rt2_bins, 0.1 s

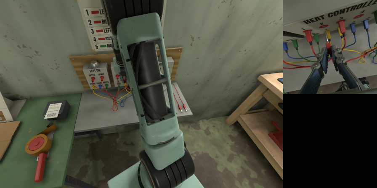R 567 -114 216, 28 -9 -95, -36 -93 -1, 12. Camera -12 95 748, 58 -34 -74, -50 -87 0

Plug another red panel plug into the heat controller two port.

0 131 126 127 128 128 128 255
